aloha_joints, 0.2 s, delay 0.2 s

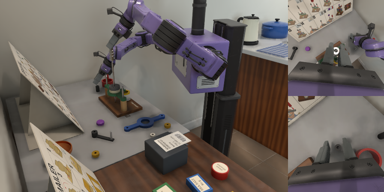R joints 78 56 96 116 -107 -90 -82, 572 -211 72, 61 -7 -79, -12 -99 0, 37. L joints 126 30 91 110 -61 -93 -90, 474 -9 327, 58 -23 -78, -37 -93 0, 17. Torso joints 646. Base. Camera 489 1142 613, -13 -89 -44, -99 16 -2
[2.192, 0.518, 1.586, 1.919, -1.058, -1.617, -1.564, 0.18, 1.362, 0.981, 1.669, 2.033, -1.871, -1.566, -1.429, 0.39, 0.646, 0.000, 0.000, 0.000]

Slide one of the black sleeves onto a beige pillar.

[2.179, 0.526, 1.577, 1.940, -1.082, -1.596, -1.556, 0.00, 1.362, 0.981, 1.669, 2.033, -1.871, -1.566, -1.429, 0.39, 0.646, 0.000, 0.000, 0.000]
